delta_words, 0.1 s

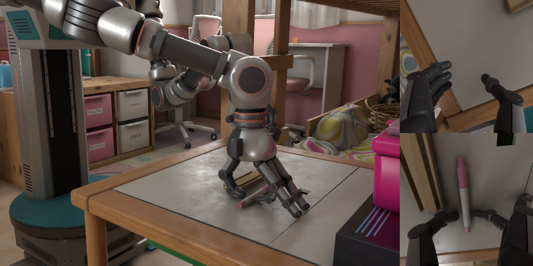R 98 300 675, 4 100 -3, 79 -5 -62, 24, tips 0 -22 129, 23 97 134, 0 20 131, -23 102 130. L 143 241 991, 19 95 -25, -92 9 -38, 57, tips 0 38 145, 23 -36 147, 0 -36 147, -23 -36 147. Camera 422, 0 24 97, 100 0 0

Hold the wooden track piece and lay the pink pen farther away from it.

R down 1 tipaway 0 close 1t500500500i500503498m500500500r500500500 L right 0 open 1t500500500i500500500m500500500r500500500
